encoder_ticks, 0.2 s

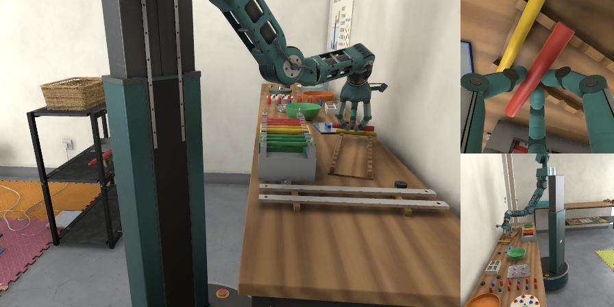R joints -73 32 67 33 -64 133, 175 545 60, -5 12 -99, 42 -90 -13, 17, tips 0 -22 153, 13 7 150, -12 7 150. Torso joints 712. Base. Camera 679 -504 355, -67 66 -33, 70 71 -1
1214,2412,2807,2424,1323,3559,17,0,-22,153,13,7,150,-12,7,150,712,0,0,2048

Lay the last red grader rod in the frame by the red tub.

1163,2379,2949,2354,1192,3647,2,0,-9,148,5,3,146,-4,2,145,712,0,0,2048
